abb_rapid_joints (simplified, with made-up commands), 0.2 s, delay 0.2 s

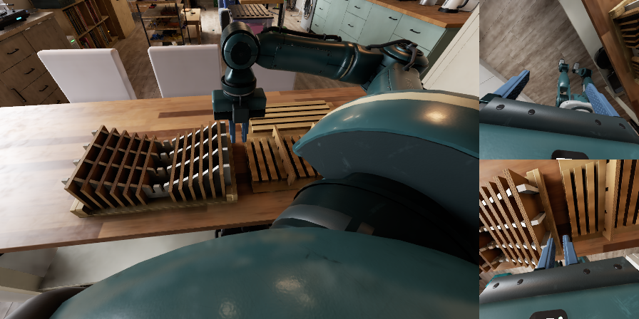R joints 73 78 -65 128 93 -99 89, 338 -313 142, 0 1 -100, -63 -78 -1, 17. L joints 125 63 -91 123 121 -106 65, 318 243 295, 0 -1 -100, 0 -100 1, 110. Torso joints 457. Base. Head -46 49. Camera 84 -56 467, 46 -47 -75, -72 -70 0
T_ROB_R: MoveAbsJ [73.5,77.8,-64.8,128.5,93.0,-98.8,89.3], v10, fine, tool0;
T_ROB_R: g_MoveTo 16.7;
T_ROB_L: MoveAbsJ [125.4,62.6,-90.8,122.9,121.3,-105.8,64.7], v10, fine, tool0;
T_ROB_L: g_MoveTo 110.0;
Set_torso [456.7];
Set_base [0.0,0.0,0.0];
Set_head [-45.7,48.8];

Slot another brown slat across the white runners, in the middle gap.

T_ROB_R: MoveAbsJ [68.7,100.2,-69.4,134.7,92.7,-87.1,74.3], v500, fine, tool0;
T_ROB_L: MoveAbsJ [125.4,62.5,-90.8,122.9,121.3,-105.8,64.7], v10, fine, tool0;
